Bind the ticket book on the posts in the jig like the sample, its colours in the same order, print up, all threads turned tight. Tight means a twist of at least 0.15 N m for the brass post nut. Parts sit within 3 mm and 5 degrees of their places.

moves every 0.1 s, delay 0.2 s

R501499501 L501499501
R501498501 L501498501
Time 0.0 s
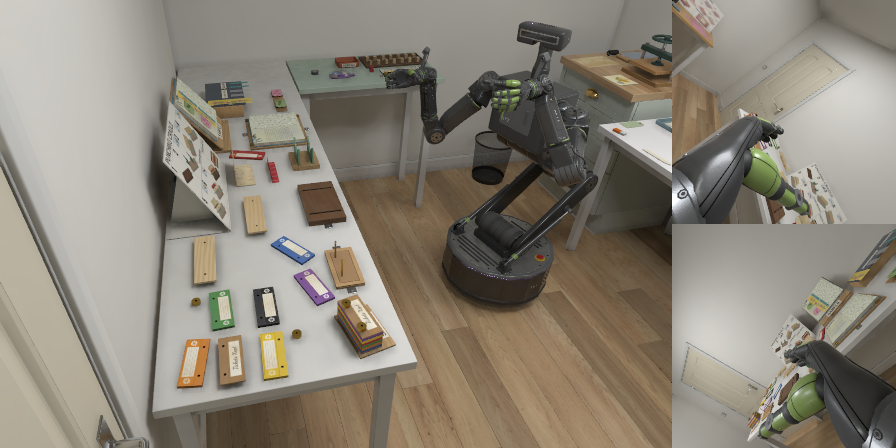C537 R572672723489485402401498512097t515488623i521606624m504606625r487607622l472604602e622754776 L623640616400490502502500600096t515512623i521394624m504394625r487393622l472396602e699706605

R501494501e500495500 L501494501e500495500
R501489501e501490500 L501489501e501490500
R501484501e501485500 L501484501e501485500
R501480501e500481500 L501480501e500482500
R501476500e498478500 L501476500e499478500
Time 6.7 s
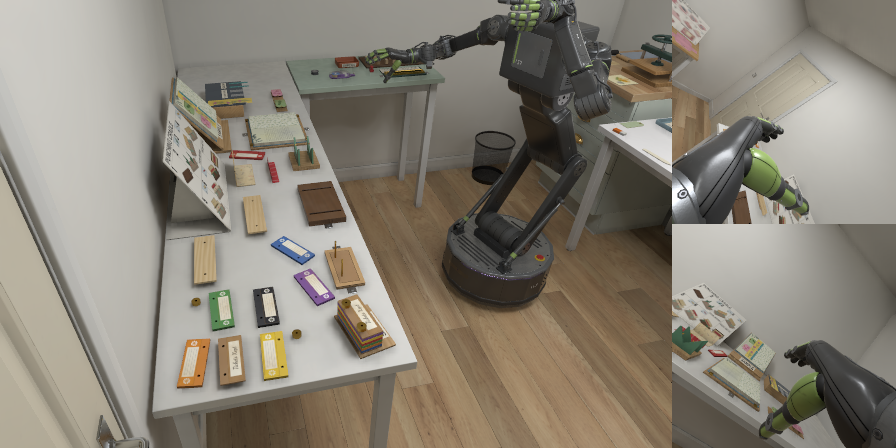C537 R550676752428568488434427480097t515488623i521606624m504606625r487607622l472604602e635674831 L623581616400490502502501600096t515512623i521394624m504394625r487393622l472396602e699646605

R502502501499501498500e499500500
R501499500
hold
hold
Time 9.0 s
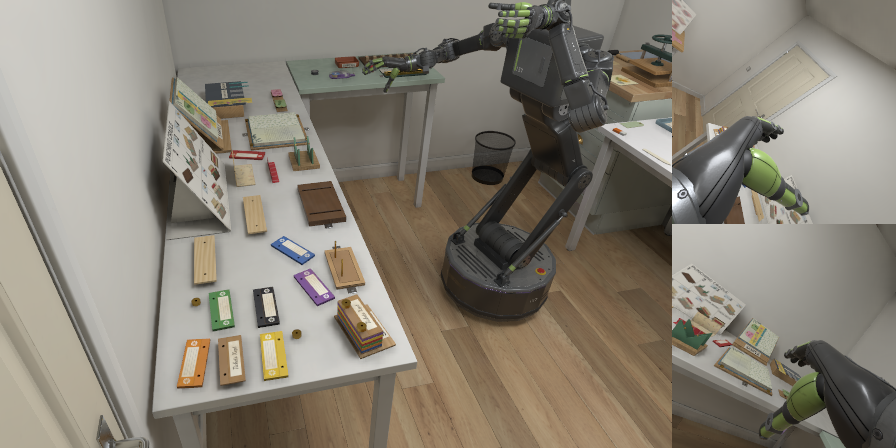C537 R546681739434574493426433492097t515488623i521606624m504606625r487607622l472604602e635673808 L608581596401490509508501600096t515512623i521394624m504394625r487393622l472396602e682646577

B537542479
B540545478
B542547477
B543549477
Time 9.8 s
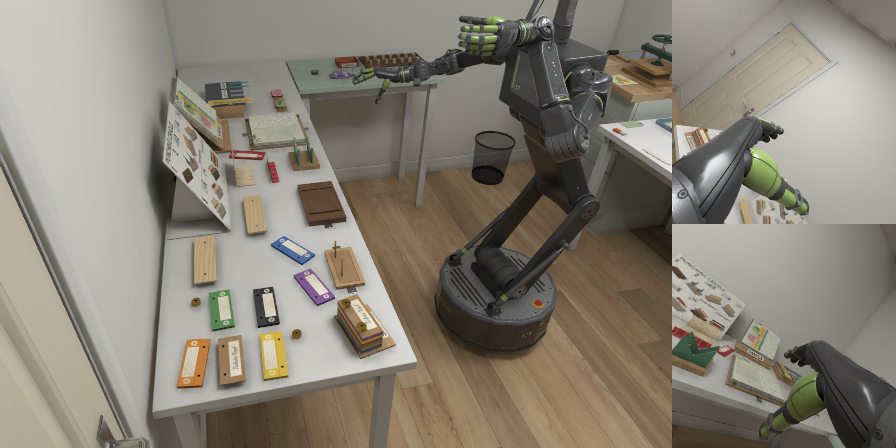C537 R535681712433575501425433501097t515488623i521606624m504606625r487607622l472604602e632673772 L579581563403491521521500598096t515512623i521394624m504394625r487393622l472396602e652646537

B549555473
B549556473
R502498500 B550557473
B550556473
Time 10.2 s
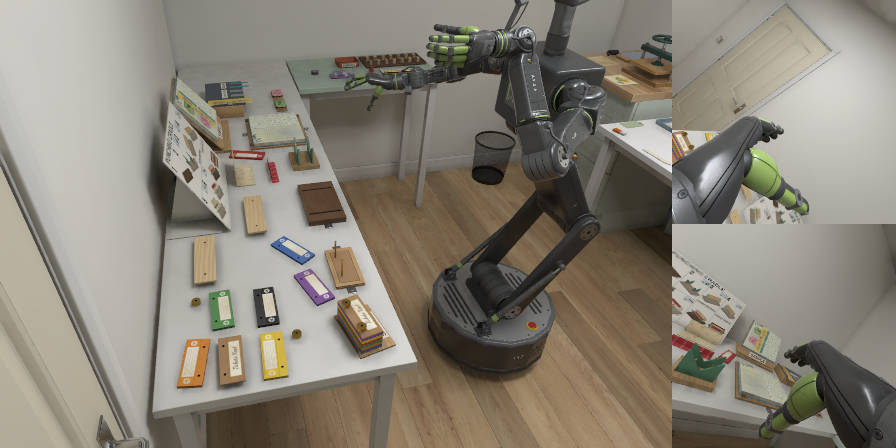C537 R526681696434575506426433507097t515488623i521606624m504606625r487607622l472604602e628673748 L558581544405491528529500596096t515512623i521394624m504394625r487393622l472396602e629646512

B550556472
B549555473
B549555473
B548554474
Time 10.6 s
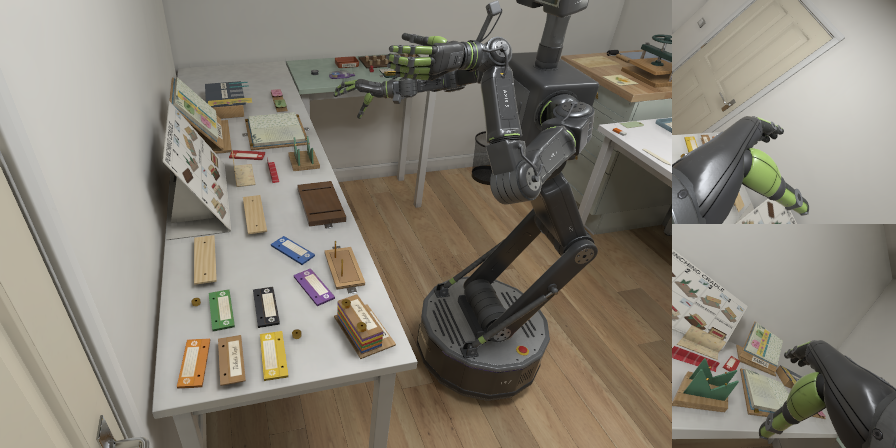C537 R515681677434574513427433514097t515488623i521606624m504606625r487607622l472604602e620673717 L532581523408490537537500593096t515512623i521394624m504394625r487393622l472396602e596646483

B546552475
B545551475
B544550475
B542548477
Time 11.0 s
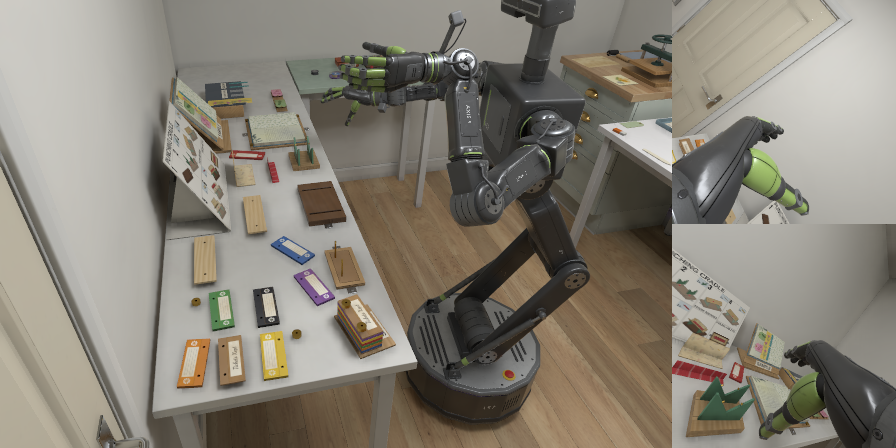C537 R503681663436574518428433520097t515488623i521606624m504606625r487607622l472604602e611673694 L508581507411490544545500590096t515512623i521394624m504394625r487393622l472396602e569646462

B541547478
B539544479
B537543479
B535540481
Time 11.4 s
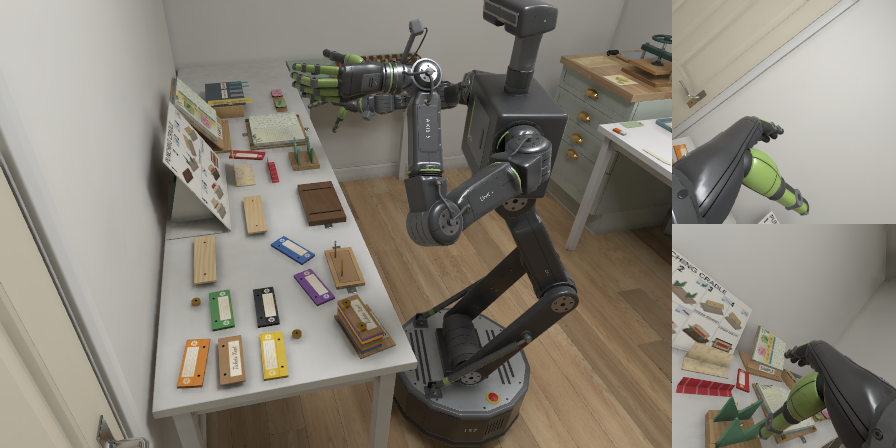C537 R492681651437574522430433525097t515488623i521606624m504606625r487607622l472604602e602673675 L486581495414490551551500586096t515512623i521394624m504394625r487393622l472396602e544646447

B532536483
B529533484
B526531485
B523527487
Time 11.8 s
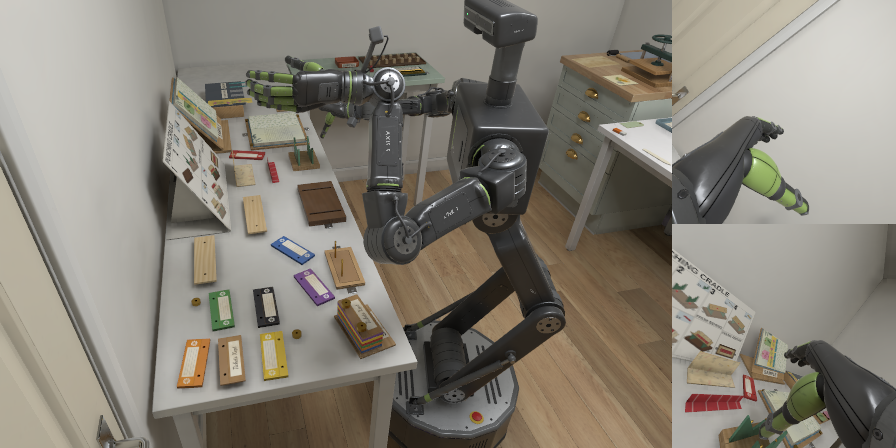C537 R483681642438574525431433528097t515488623i521606624m504606625r487607622l472604602e596673664 L470581487417490555555500584096t515512623i521394624m504394625r487393622l472396602e529646438

B521524488
B518521490
B515517492
B512513494
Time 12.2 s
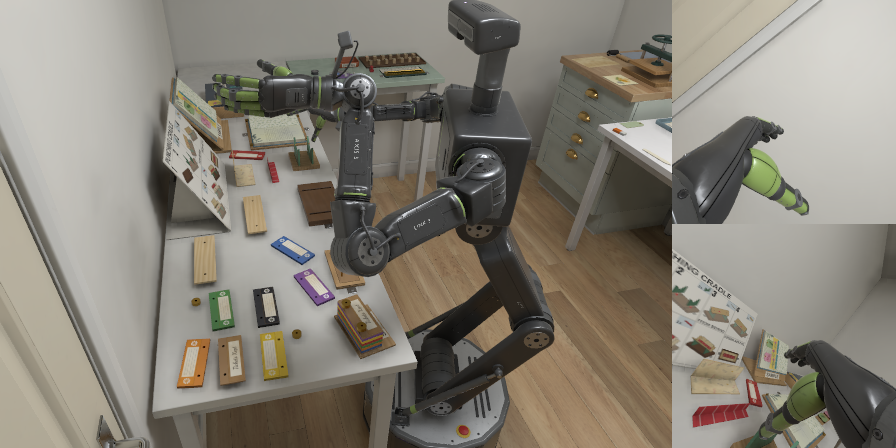C537 R477681636439574528432433531097t515488623i521606624m504606625r487607622l472604602e590673653 L457581482419490558558500581096t515512623i521394624m504394625r487393622l472396602e513646430

B509510495
B505506497
hold
hold
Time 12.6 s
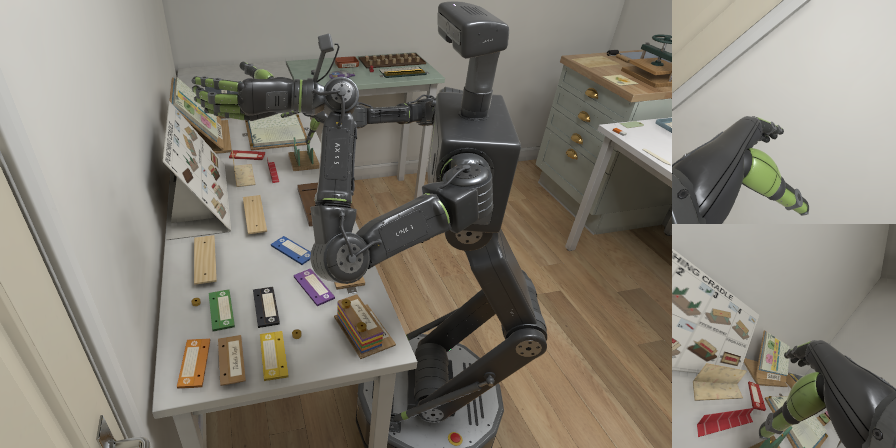C537 R473681633440575529433433533097t515488623i521606624m504606625r487607622l472604602e586673647 L449581480420490560560500580096t515512623i521394624m504394625r487393622l472396602e505646426

hold
hold
hold
hold
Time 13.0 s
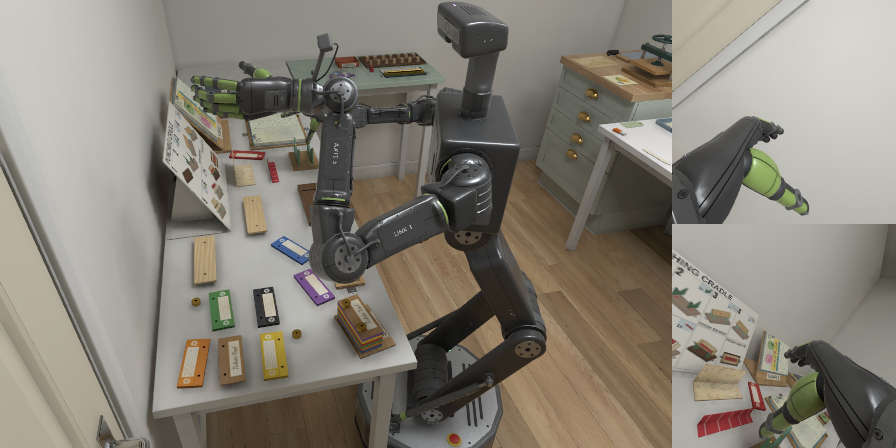C537 R473681634440574529433433533097t515488623i521606624m504606625r487607622l472604602e586673647 L450580480421490560560501580096t515512623i521394624m504394625r487393622l472396602e504646426

hold
hold
hold
hold
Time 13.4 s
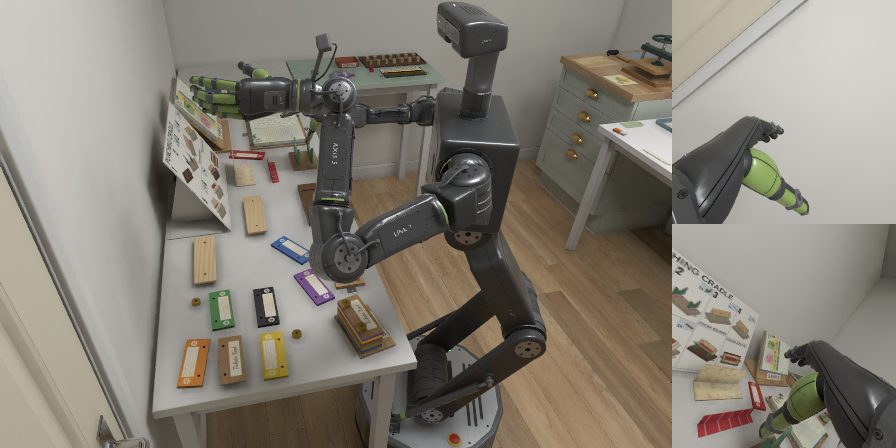C537 R472681634440575529433433533097t515488623i521606624m504606625r487607622l472604602e586673647 L449581480421491560560500580096t515512623i521394624m504394625r487393622l472396602e504646426

hold
Rr500499500
Ri501500500m501500500r500480501l501492504
Ri502500500m502500500r501448487l503463506
Ri502500500r502438457l507439486
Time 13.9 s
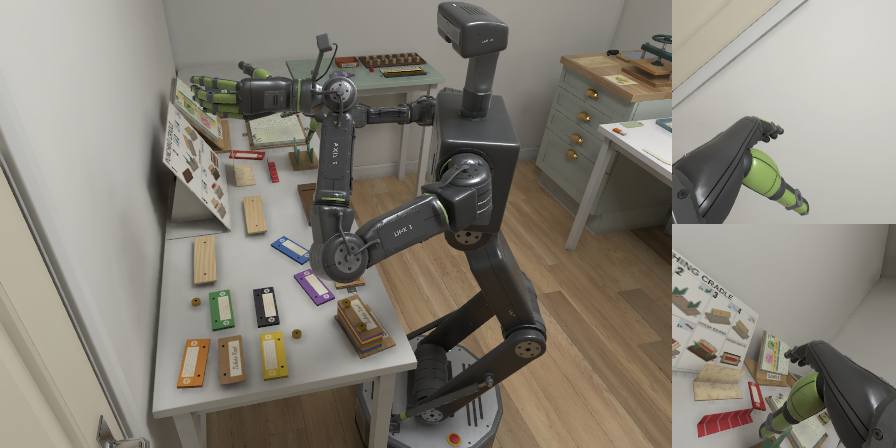C537 R473681634440574529433433533097t515488623i521606624m504606625r487605622l472604602e586673647 L449581480421490560560500580096t515512623i521394624m504394625r487393622l472396602e504646426

Rr502460448l506448460
Rr502488463l504475456
Rr501499488l500497472
Rr500500498l500500492
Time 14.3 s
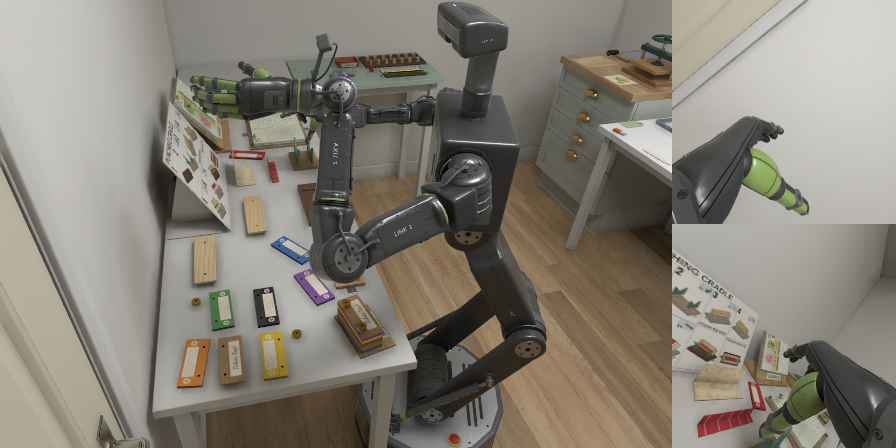C537 R473681634440574529433433533097t515488623i523606624m506606625r489540582l478542588e586673647 L449581480421490560560500580096t515512623i521394624m504394625r487393622l472396602e504646426

R501499498t500501500i500499500m500499500r500500498l501500498 L501501499499500500500
R501500491499497497500r500500498l501500498 L501507496495500497500
R502501482498493494500i500498501r500500497 L501516493490499493500
R502502472497490491500t500502501m500497500 L501525489484499490500
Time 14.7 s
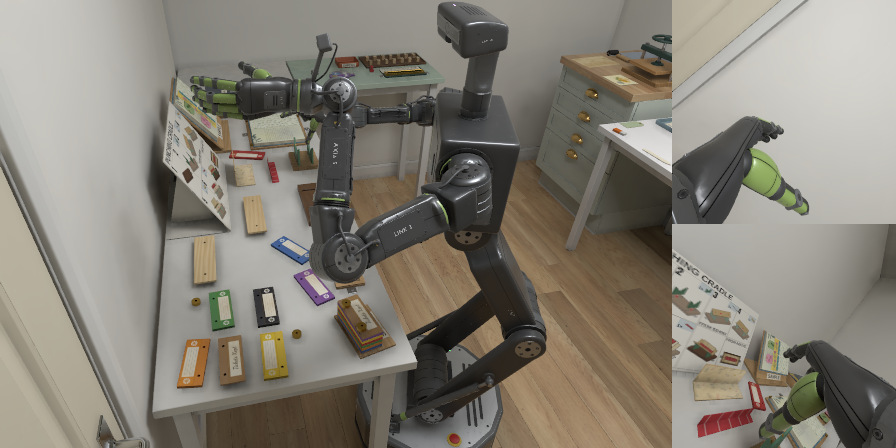C537 R473681633440575529433433533097t515488623i523605624m506606625r490540569l479538562e586673647 L449581480421491560560501580096t515512623i521394624m504394625r487393622l472396602e504646426

R502503465496488488500t500504501i501496501m500495500l500501499 L501532487480499488500
R502503462497487487500t500508502i500496501m500498500 L500535485478498487500e517497478
R502503461497486487500t500505501i500497500m500496500 L500535486477498487500
R502504461497486487500t500506501i500498500 L500535487477499488500
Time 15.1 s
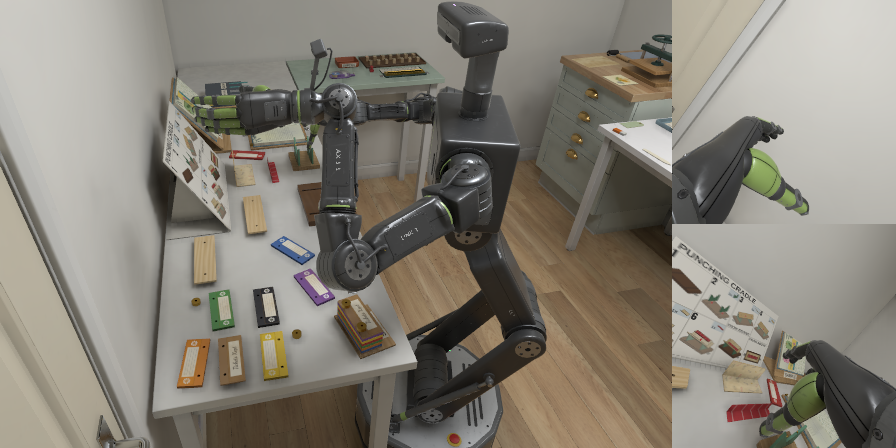C537 R473683622447583518421444526097t515491624i523602625m506603625r490540566l479539560e582671648 L449592476420515558560511580096t515512623i521394624m504394625r487393622l472396602e509646419

R501504462498486486500t500513502i500495502m500493501r500500497l500500498 L500535488476499489500
R501504463499487486500t500502500i500499500m500498500r500501500l500500501 L500535489476498490500
R501504462499487487500t500509501i500494501m500494500r500501498l500500499 L500536489476498490500
R501505462500487487500t500496498i500500498m501498499r500500501l500500501 L499536488476499491500
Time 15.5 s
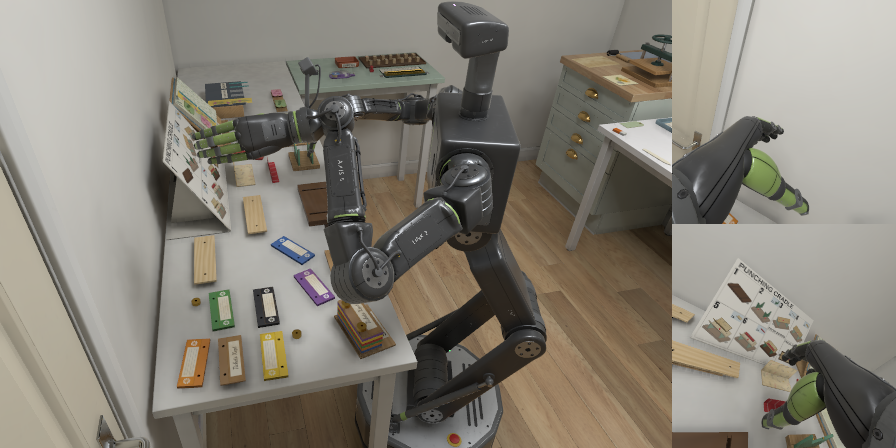C537 R473685605462593505408462510083t515500626i524598626m506598626r490540565l479539559e572672646 L448609470424546545561528574096t515512623i521394624m504394625r487393622l472396602e515645412

R501505462501486487500t500497499i500500499m501496500r500500501 L499535488476499492500
R502504460502486487500t500497499i500500499m500498500 L500536489476498493500
R502505459502486488500t500502499i500496500m500496500 L500537490475498493500e507502494
R502506455502485490500 L499538489475498494500
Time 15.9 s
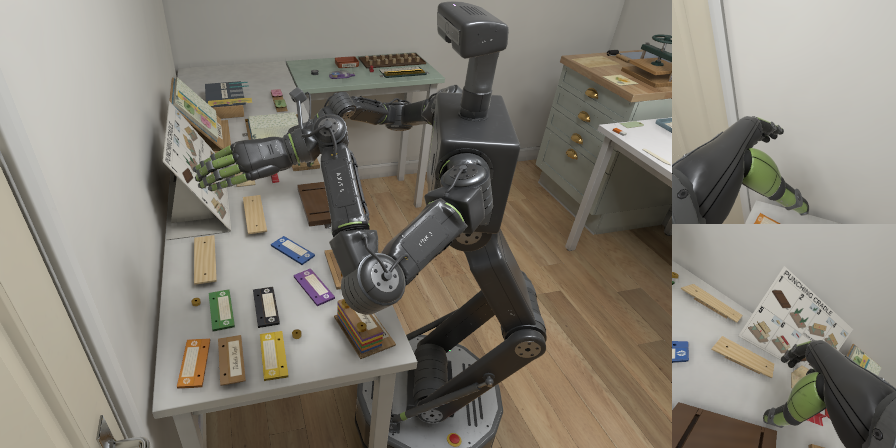C537 R474688586484599499402484488079t515501625i523595626m507593625r490540566l479539559e554674638 L448629463431570519564547560096t515512623i521394624m504394625r487393622l472396602e520647407

R502506452502483492500t500503500i500496500m500496500 L499539489475499495500
R503506449501482495500t500503500i500496500 L500545487477501496500
R503507447501482498500t500506500i500498500m500498500 L500550485480502498500
R504507447500482499500t500501500i500498500 L500552483486505499500
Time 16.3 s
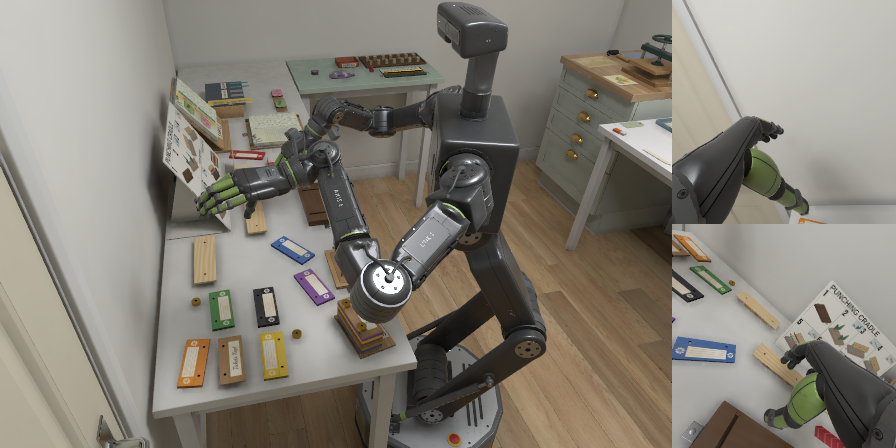C537 R475691568498600500405498468072t515504624i523591626m506589625r490540566l479539559e543676630 L447644458436577493567560543096t515512623i521394624m504394625r487393622l472396602e523649405

R504507446500482500500t500506500i500497500m500496500r500500499 L500553482491508500500e531503483
R504507447500482500500t500499500i500499500m500499500r500500501 L499552481496509500500e532497482
R504507449499482501500m500501500 L499550482499510500500
R504506458499485500500t500497500 L500541485500509500500
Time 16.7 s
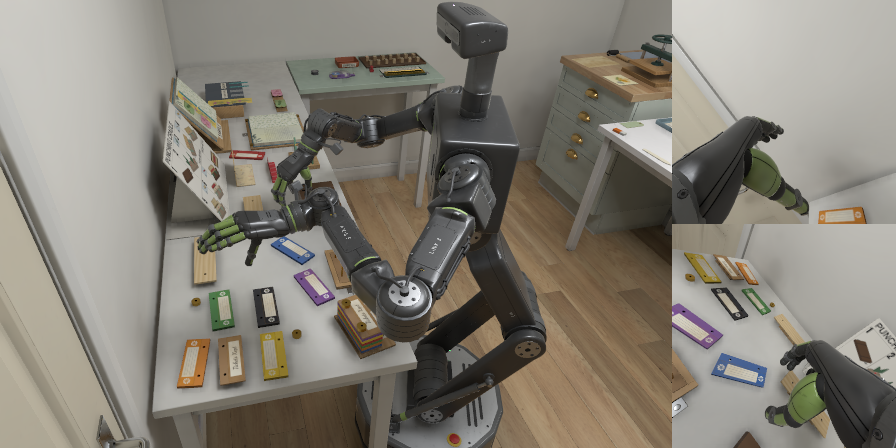C537 R475695542500600501420501440063t515509624i523587626m506586625r490540566l479539559e530678613 L447670449436574480571567522096t515512623i521394624m504394625r487393622l472396602e537652397

R503504469499489500500 L500531489500507500500
R502501484499494501500r500500499 L500516495
L501504500501501500500
R501499502500500500500
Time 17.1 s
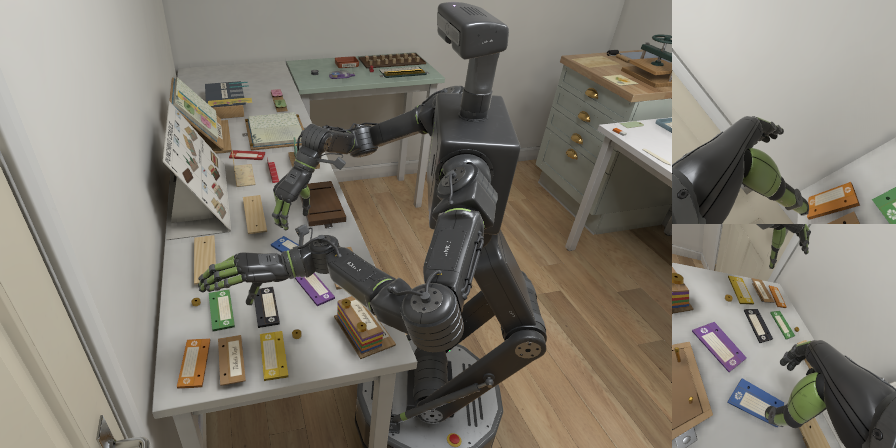C537 R476697526500600500432501426066t515507624i523587626m506587625r490540567l479539559e526679605 L446686443435575487573567513096t515512623i521394624m504394625r487393622l472396602e543651394

hold
hold
hold
hold
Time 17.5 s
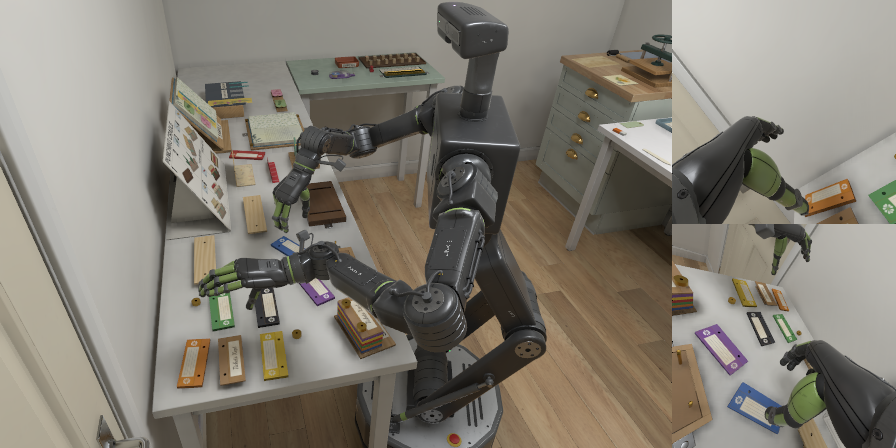C537 R476698525500600500434500425066t515507624i523587626m506587625r490540566l479539559e526679604 L446688443435575489574566513096t515512623i521394624m504394625r487393622l472396602e544651394

hold
R502500503 L502497502
L502496502
hold
hold
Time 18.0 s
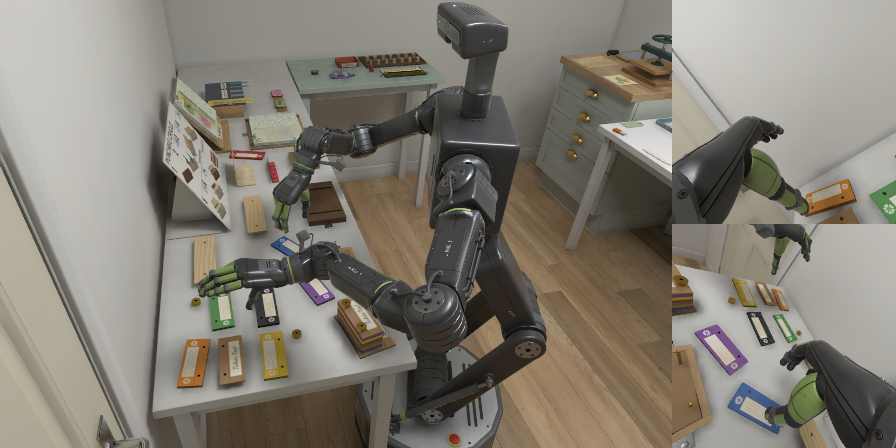C537 R476698525500600500434500425066t515507624i523587626m506587625r490540566l479539559e526679604 L446688443435575489574566513096t515512623i521394624m504394625r487393622l472396602e544651394

hold
R501508503
R500519505
R500530508
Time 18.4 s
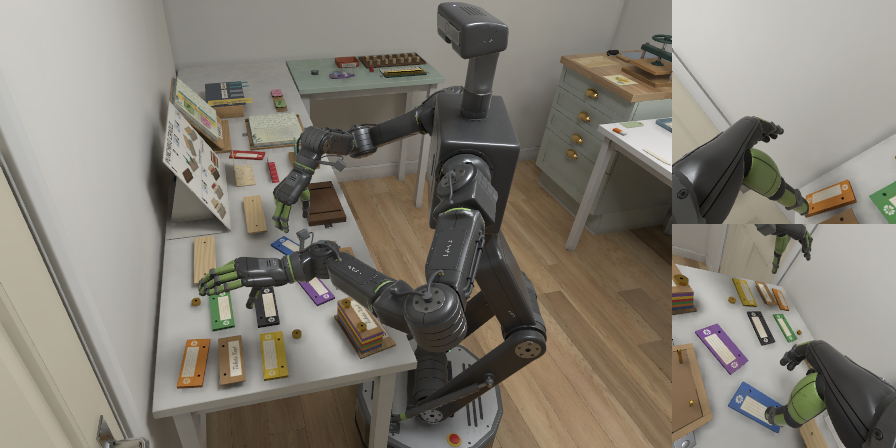C537 R476698525500600500434500425066t515507624i523587626m506587625r490540566l479539559e526679605 L446687443435575489574566513096t515512623i521394624m504394625r487393622l472396602e544651394

R500536510499501500500
R501532509
R501524506
R501513504
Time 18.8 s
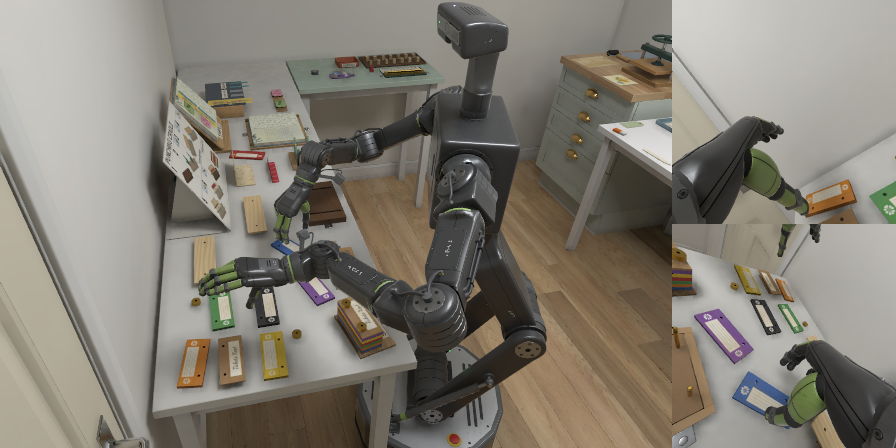C537 R476712528500600500433500426066t515507624i523587626m506587625r490540566l479539559e531684607 L446687443435575489574566513096t515512623i521394624m504394625r487393622l472396602e544651394

hold
hold
hold
hold
R500510500501501500500t500503500i500499500m500498500
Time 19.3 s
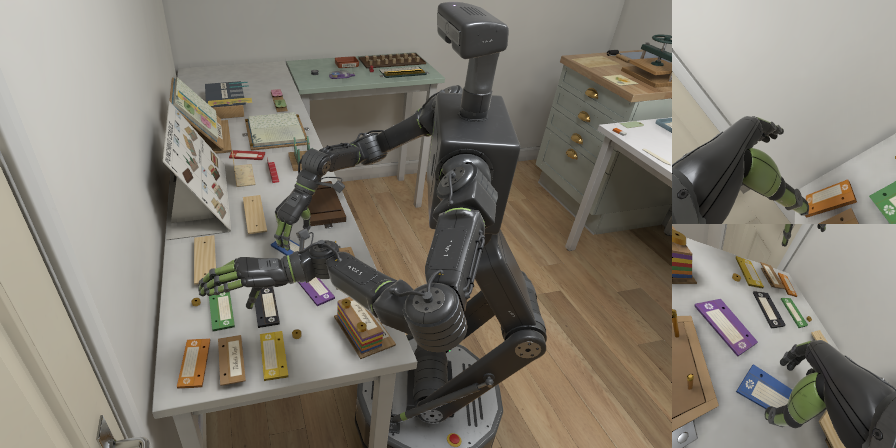C537 R476717530500600500433500426066t515507624i523587626m506587625r490540566l479539559e534687608 L446687443435575489574566513096t515512623i521394624m504394625r487393622l472396602e544651394

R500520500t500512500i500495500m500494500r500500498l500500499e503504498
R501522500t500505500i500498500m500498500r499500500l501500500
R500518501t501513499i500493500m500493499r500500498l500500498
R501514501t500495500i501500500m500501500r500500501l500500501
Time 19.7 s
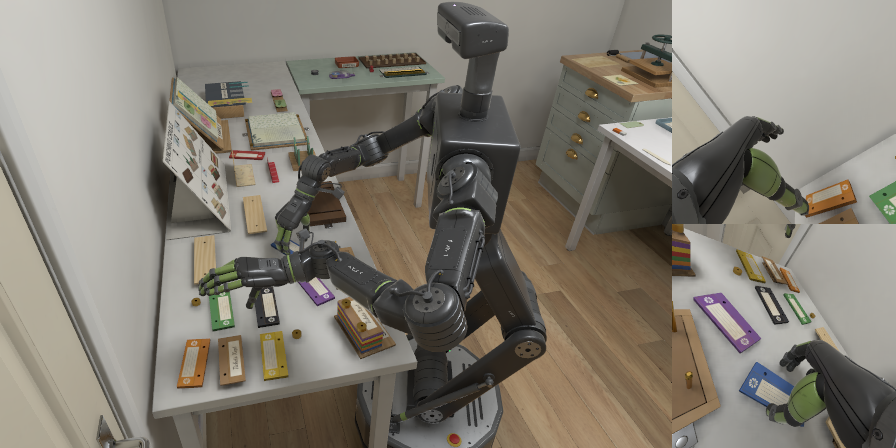C537 R475724529500600501432501426055t515514625i523584626m506583625r490540565l479539559e535689608 L446687443435575489574566513096t515512623i521394624m504394625r487393622l472396602e544650394

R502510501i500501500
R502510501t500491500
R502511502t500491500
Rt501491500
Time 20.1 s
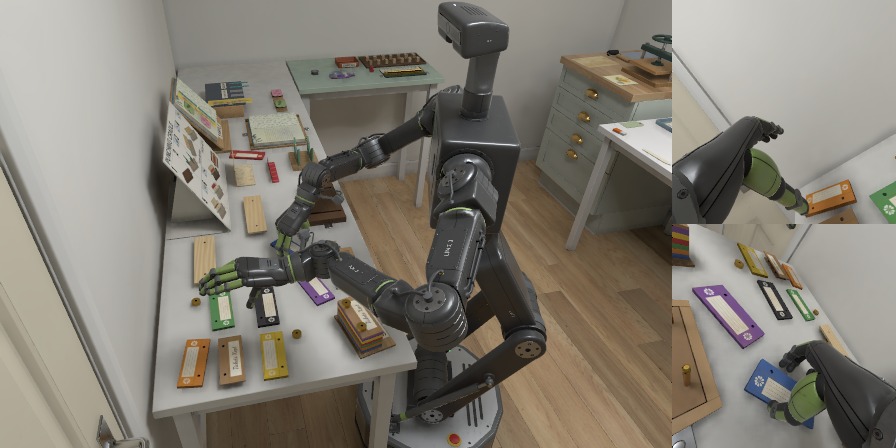C537 R475727529500600500432500426054t515515624i524584626m506584625r490540566l478539559e536690607 L446687443434575489573567513096t515512623i521394624m504394625r487393622l472396602e544650394

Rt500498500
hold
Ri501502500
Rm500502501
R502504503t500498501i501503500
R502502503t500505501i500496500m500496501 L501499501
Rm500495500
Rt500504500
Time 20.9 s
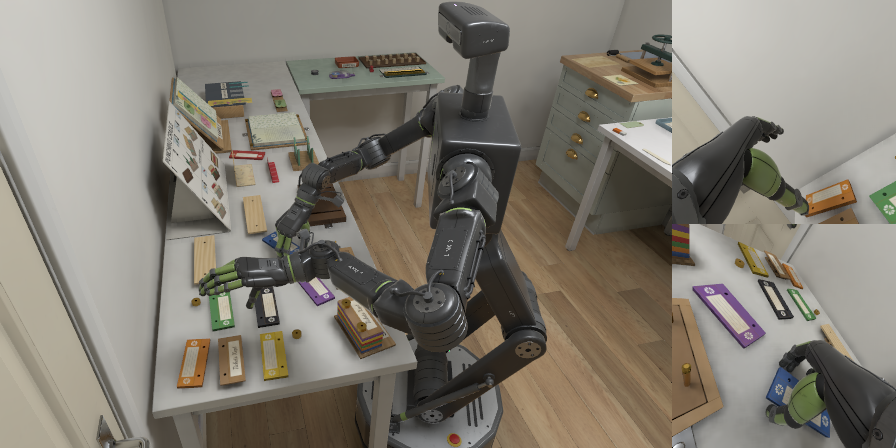C537 R475728529500600500432500426060t515510624i524584625m506584625r490540566l478539560e536690607 L446687443435575489574566513096t515512623i521394624m504394625r487393622l472396602e544651394

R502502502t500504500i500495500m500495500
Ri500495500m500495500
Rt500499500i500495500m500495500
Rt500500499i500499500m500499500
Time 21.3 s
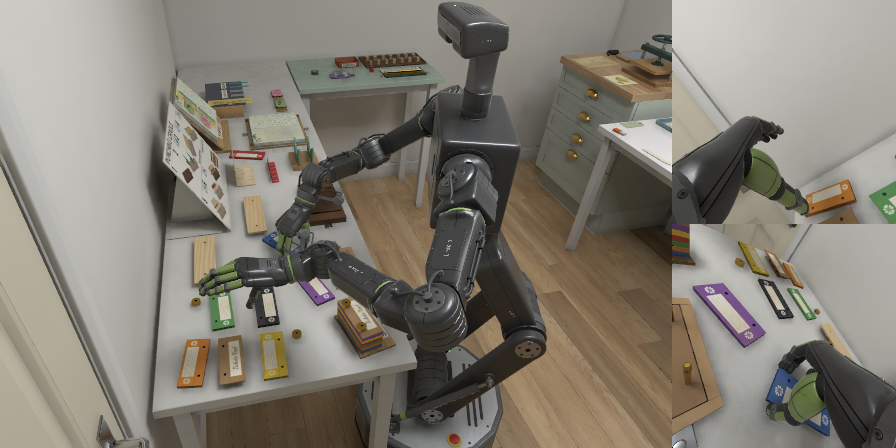C537 R475727529500600500432500426053t515512625i524579625m506579625r490540566l478539560e536690607 L446687443435575489574566513096t515512623i521394624m504394625r487393622l472396602e544651394

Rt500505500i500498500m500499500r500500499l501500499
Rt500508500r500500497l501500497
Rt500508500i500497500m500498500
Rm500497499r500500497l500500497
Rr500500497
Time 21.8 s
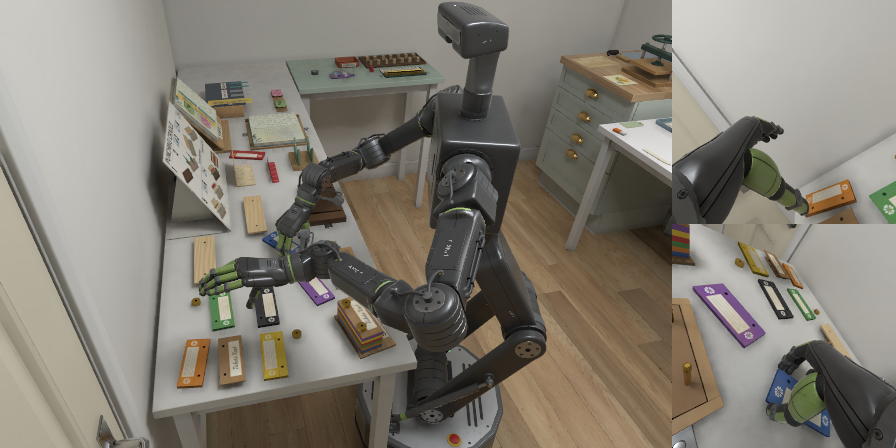C537 R475727529500600500432500426052t515511625i524578626m507578625r490540564l479539558e537690607 L446687443435575489574566513096t515512623i521394624m504394625r487393622l472396602e544651394

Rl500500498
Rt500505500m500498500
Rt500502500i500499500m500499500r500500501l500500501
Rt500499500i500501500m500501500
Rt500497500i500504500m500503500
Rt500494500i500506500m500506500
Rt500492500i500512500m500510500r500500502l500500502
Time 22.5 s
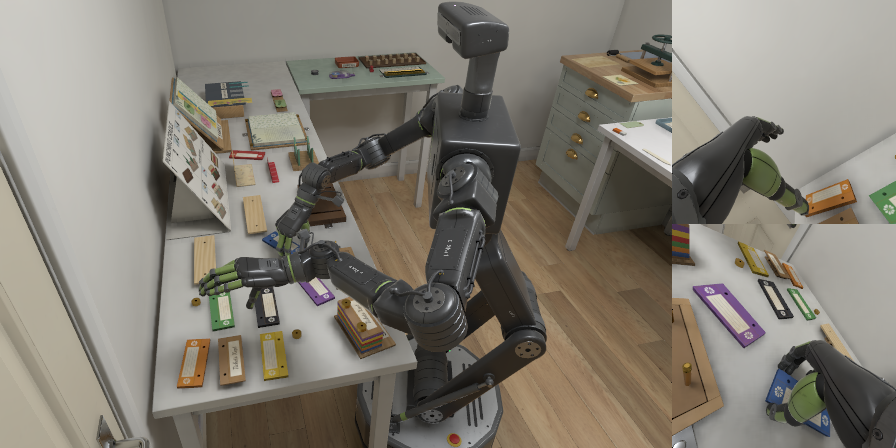C537 R475727529500600500432500426052t515511625i524577626m507578625r490540562l478539556e537690607 L446687443435575489574566513096t515512623i521394624m504394625r487393622l472396602e544651394

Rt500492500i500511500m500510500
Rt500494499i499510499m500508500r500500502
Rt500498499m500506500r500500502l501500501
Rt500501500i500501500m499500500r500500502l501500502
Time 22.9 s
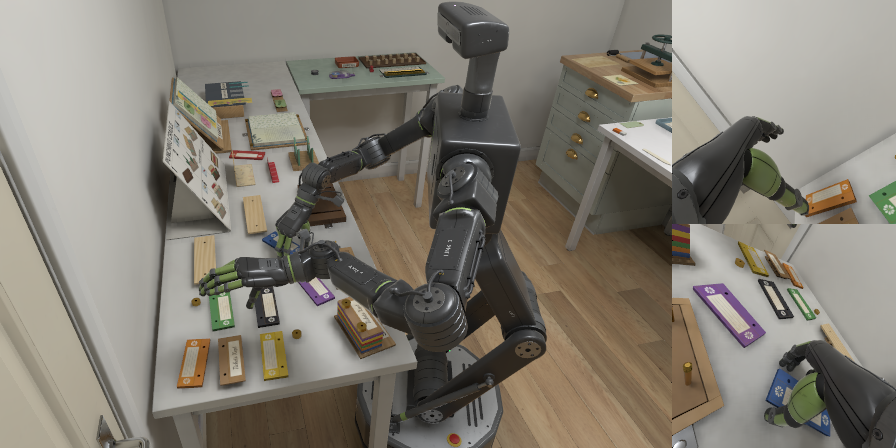C537 R476728529500600500432500426068t515504625i524587626m507587625r490540563l478539558e537690607 L446687443435575489574566513096t515512623i521394624m504394625r487393622l472396602e544651394

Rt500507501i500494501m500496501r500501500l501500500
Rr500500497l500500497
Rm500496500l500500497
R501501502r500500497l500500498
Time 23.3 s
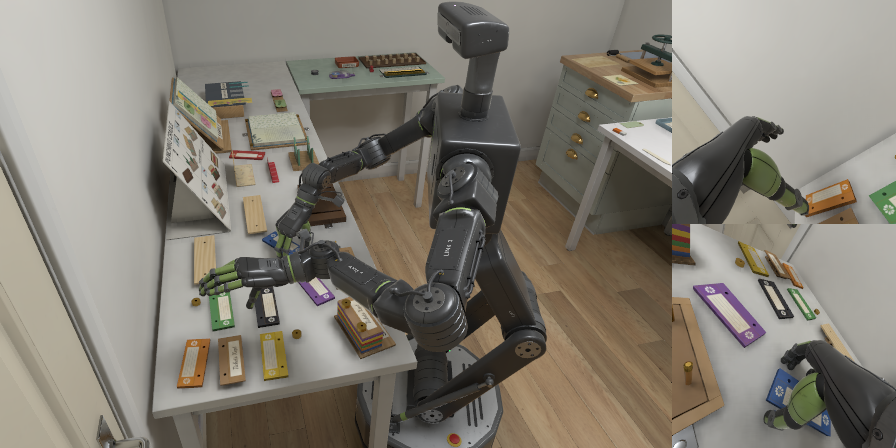C537 R475728529500600500432500426070t515504625i523589626m506588625r490540565l479539559e537690607 L446687443435575489574566513096t515512623i521394624m504394625r487393622l472396602e544651394

R501495501t501504500i500498500r500500497l500501498
R501488501
R501479500t500498500i500501500m500503501r500500504l500499504
R501476501
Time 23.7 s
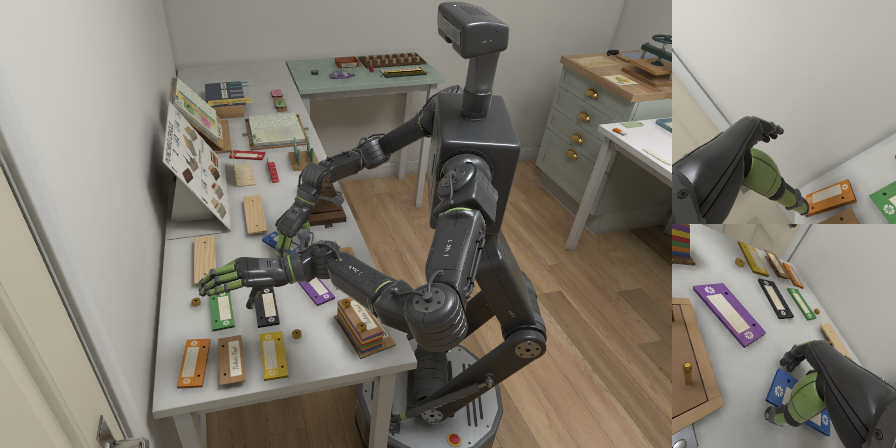C537 R476727529500600501432501426063t515508625i523586626m506584625r490540561l479540556e536690607 L446687443435575489574566513096t515512623i521394624m504394625r487393622l472396602e544651394

R501478501
R501487501m500501500r500500502
R501495501
hold
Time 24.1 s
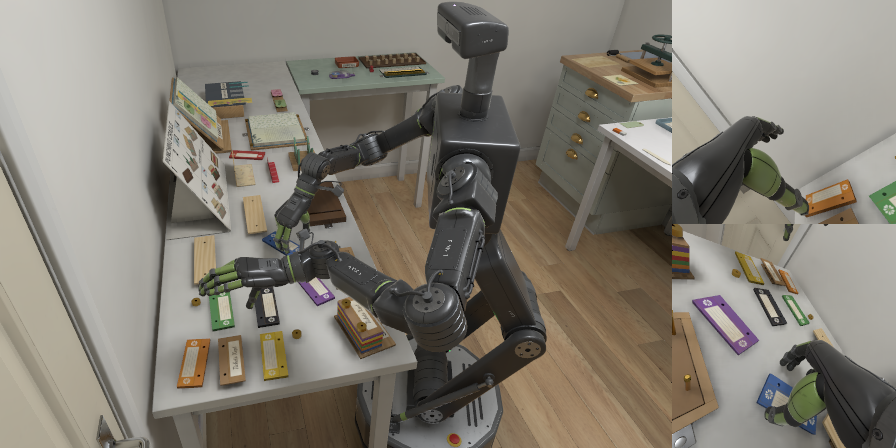C537 R475718529500600501432500426066t515506625i523587626m506587626r490540565l478539559e534687608 L446687443435575489574566513096t515512623i521394624m504394625r487393622l472396602e544650394

R499499503
R488498513
R477497522
R482497518
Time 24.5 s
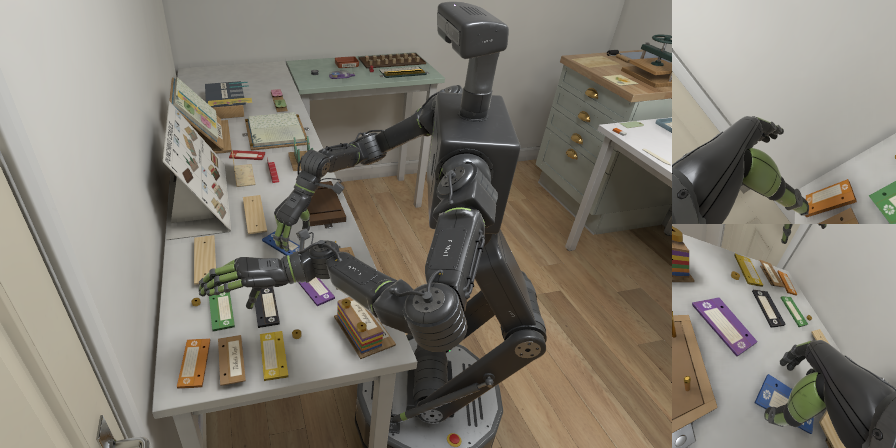C537 R475717529500600501432501426067t515506625i523587626m506587626r490540566l478539560e533687608 L446687443435575489574566513096t515512623i521394624m504394625r487393622l472396602e544651394

hold
R501498501
hold
hold
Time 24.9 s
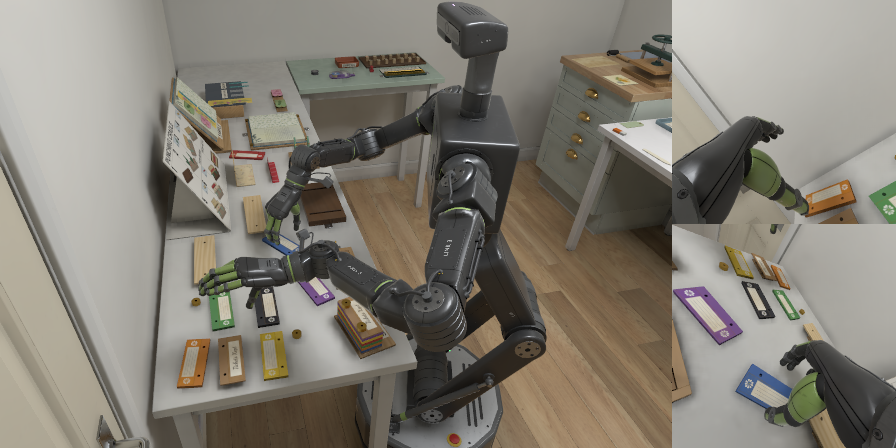C537 R468717536500600500432501426067t515506625i523587626m506587626r490540566l478539560e533684610 L446687443435575489574566513096t515512623i521394624m504394625r487393622l472396602e544651394

hold
R501511501499499500500t500502500i500497500m500497500
R501521500
R502523500
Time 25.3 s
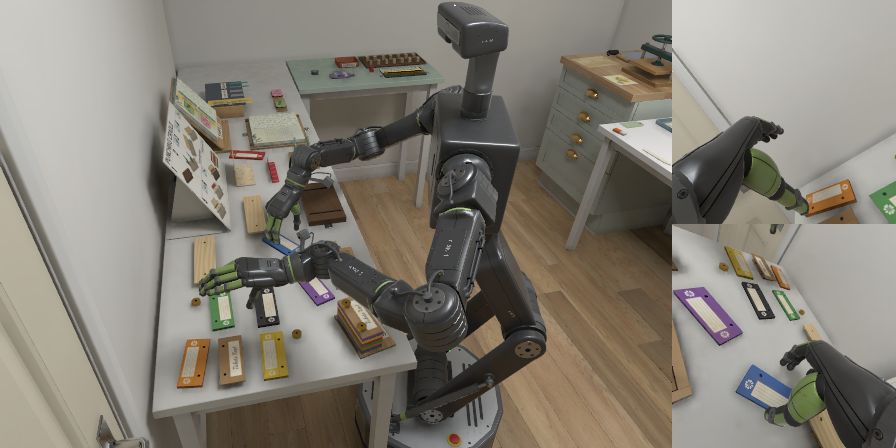C537 R469717536500600500432500426067t515506625i523587626m506587626r490540566l478539560e533684610 L446687443435575489574566513096t515512623i521394624m504394625r487393622l472396602e544650394

R501518500t500499500i500501500
R501514500t500504500i500499500m500497500r500501498l501501498
R501509500t500499500i500500499m500499500r499500500l501500500
R501506501t500503499i500498499m500497499r500500499l500500499
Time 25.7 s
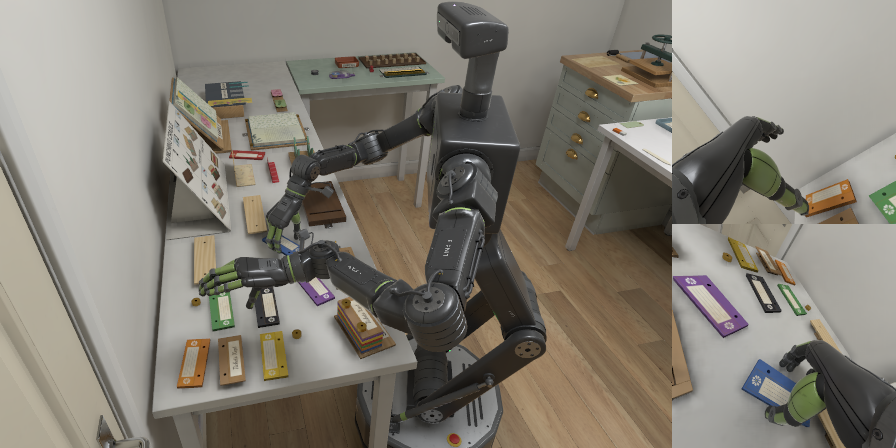C537 R469726535500600500433500426063t515507625i523585626m506585626r490540566l478539560e535687609 L446687443435575489574566513096t515512623i521394624m504394625r487393622l472396602e544650394

R501507502t500504500i500497500r500500497l500500498
R502508502t500505500
Ri500499500m500501500r500500497l501500497
Rt500504500r500501498l500501498
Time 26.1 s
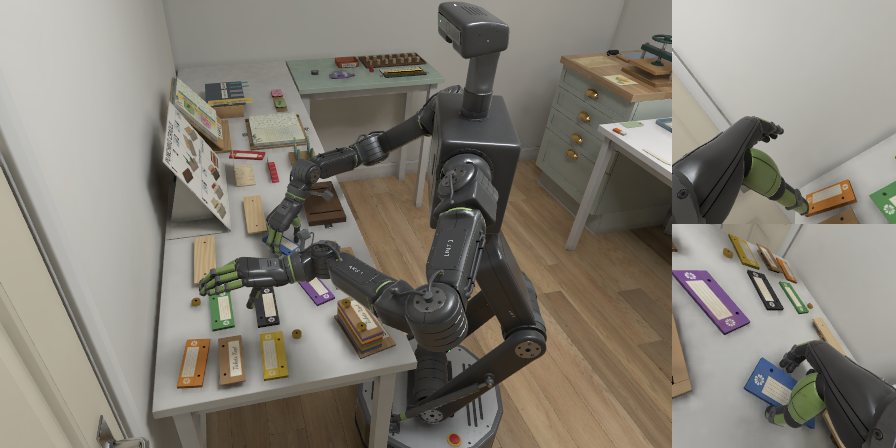C537 R468728535500600500433500426060t515508624i523583625m506582625r490540564l479539558e535688608 L447687443434575489573567513096t515512623i521394624m504394625r487393622l472396602e544650394

Rt500503500i500501500l500501499
R502507502t500502500m500502500r500501501l500500501
R502505502r500500502
R502503502t500504500i500498500m500497500l500500502
Rt500506500i500497500m500495500r499500500l501500500
R502502501r499500498l500500498
Rt500507500i500496500
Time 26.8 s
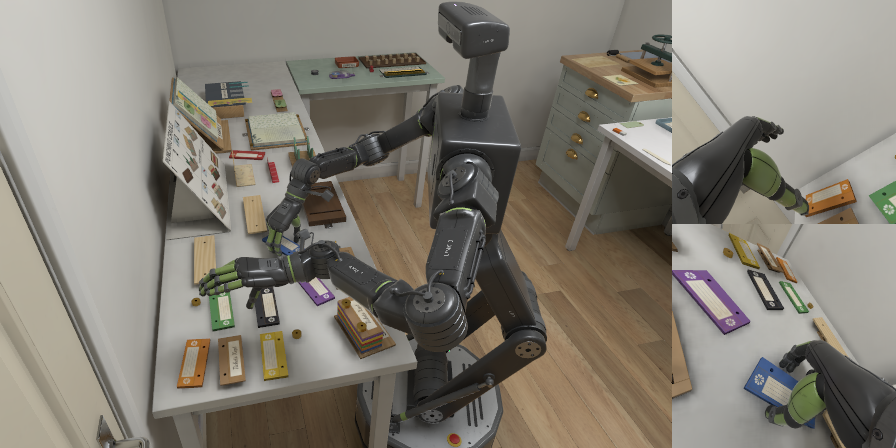C537 R468728535500600500433500426060t515508624i523583625m506583625r490541563l479540557e535688608 L446687443435575489574566513096t515512623i521394624m504394625r487393622l472396602e544651394

Rt500507500i500496500m500498500r500501498l500501498
Rm500498500r500501498
Rt500507500i500497500m500497500
R501502501i500497500
R501498501m500497500
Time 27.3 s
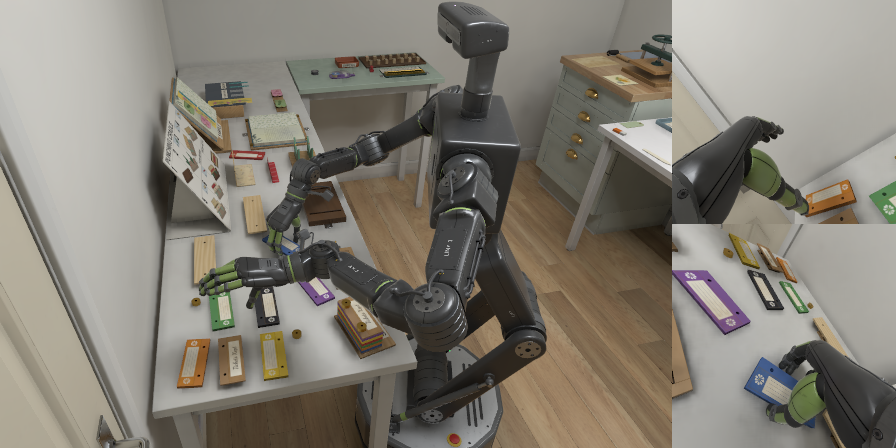C537 R469727535500600500433500426052t515511624i523578625m506578625r490542559l478541554e535688609 L446687443435575489574566513096t515512623i521394624m504394625r487393622l472396602e544651394

R501494501t500507500
R501487501
R501481501
R502473501i500497500m500495499
R502466501500501500500
